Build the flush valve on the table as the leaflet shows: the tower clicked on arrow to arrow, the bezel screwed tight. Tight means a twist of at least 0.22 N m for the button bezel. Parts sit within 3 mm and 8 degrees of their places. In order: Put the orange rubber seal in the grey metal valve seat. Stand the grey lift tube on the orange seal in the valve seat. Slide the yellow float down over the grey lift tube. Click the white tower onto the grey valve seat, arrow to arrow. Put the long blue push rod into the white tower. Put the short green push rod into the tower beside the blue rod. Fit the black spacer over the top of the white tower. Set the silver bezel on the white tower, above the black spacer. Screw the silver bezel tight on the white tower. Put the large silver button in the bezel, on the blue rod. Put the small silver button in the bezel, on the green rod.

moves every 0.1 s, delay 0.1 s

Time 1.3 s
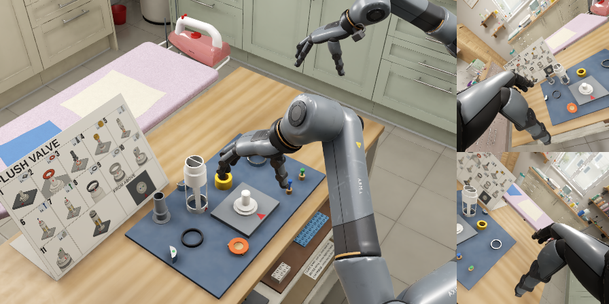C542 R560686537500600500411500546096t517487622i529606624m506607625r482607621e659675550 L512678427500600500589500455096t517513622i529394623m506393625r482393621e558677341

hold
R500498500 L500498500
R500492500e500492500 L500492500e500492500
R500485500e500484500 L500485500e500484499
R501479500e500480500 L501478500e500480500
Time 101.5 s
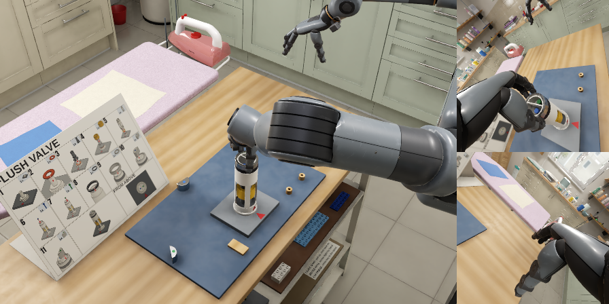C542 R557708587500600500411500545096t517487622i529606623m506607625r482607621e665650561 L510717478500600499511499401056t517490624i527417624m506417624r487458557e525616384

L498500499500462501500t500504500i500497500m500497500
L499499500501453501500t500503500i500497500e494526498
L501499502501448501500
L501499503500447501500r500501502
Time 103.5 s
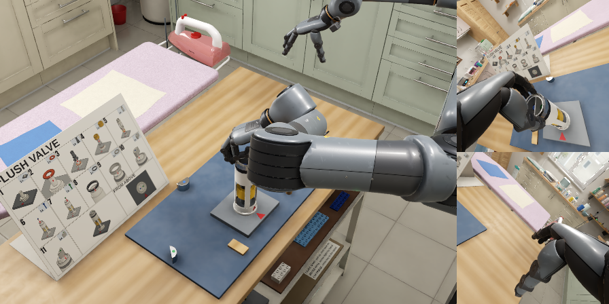C542 R557708587500600500411500545096t517487622i529606623m506607625r482607621e665650561 L510717479499600499597500475053t517489624i527419625m506419624r487459562e518635389

L500501498500554500500
L500501498500553499500r500499498e508484481
L500501498500546499500e506476497
L499501498501537499500
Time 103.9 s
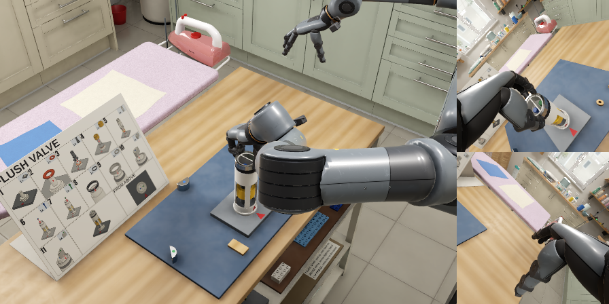C542 R557708587500600500411500545096t517487622i529606623m506607625r482607621e665650561 L510717479500600498549498413053t517488624i527419625m506419624r487459559e522629376

L499500499501528499500r500499499e507463524
L499500499501515500500
hold
hold
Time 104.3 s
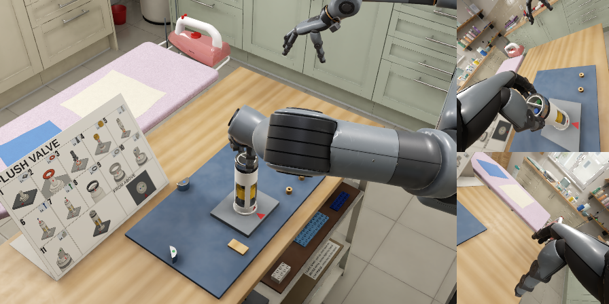C542 R557708587500600500411500546096t517487622i529606623m506607625r482607621e665651561 L510717478500600499510499400053t516488624i527419625m506419624r487458557e524618382

hold
Lt500493500i500505500m500504500
Lt500498500i500502500m500501500
L499500499t500501500i500499500m500499500
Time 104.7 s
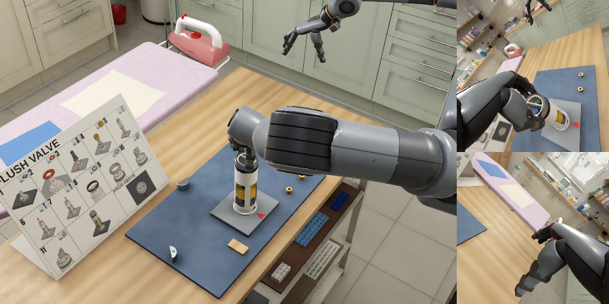C542 R557708587500600500411500545096t517487622i529606623m506607625r482607621e665650561 L510717478500600499509499400053t516488624i527419625m506419624r487458557e524617382

L499500499499498500500t500501500i500499500m500499500
L500501499499488500500t500502500i500498500m500498500
L500501499500476500500t500503500i500498500m500498500
L499500499500465500500t500504500i500497500m500496500
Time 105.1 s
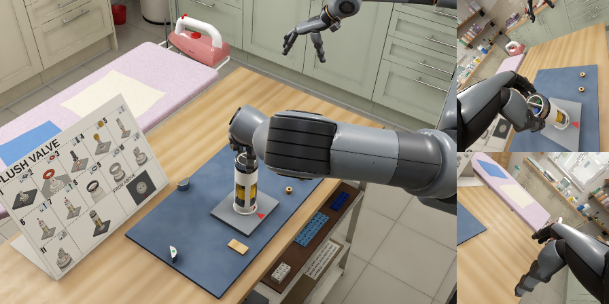C542 R557708587500600500411500545096t517487622i529606623m506607625r482607621e665650561 L510718478500600498517498401057t516490624i527417625m506417625r487458557e523621380

L499499500500455500500e494526498
L500499501501450501500m500498500
L501499502500448501500r500500501e491512527
L501500502500447500500r500501505
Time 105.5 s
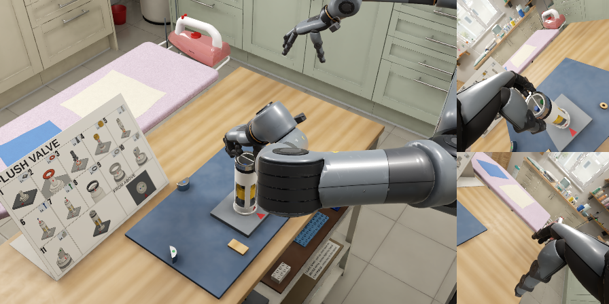C542 R557708587500600501411500545096t517487622i529606623m506607625r482607621e665650561 L510717478500600499572499430064t516494624i527414625m506413625r487458557e521633377

L500500502499447501500r500502506e492508544
L500501500499447500500t500499500r500502506
L501501500499448500500r500501505e499508547
L502501500499451500500t500495500i500503500m500505500
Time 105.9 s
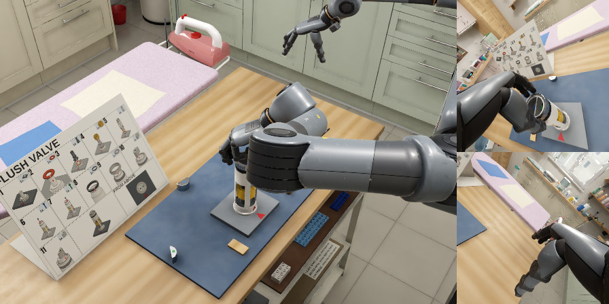C542 R557708587500600500411500546096t517487622i529606623m506607625r482607621e665650561 L509717479500600501600500503064t516494624i527414625m506413625r487460563e518637395

L502500501498457500500
L501500500498469500500t500496500i500503500m500505500r500500501
L501501499499486500500t501501500i500504500m500503500
L500501499500506499500t501499500i500500499m500501500
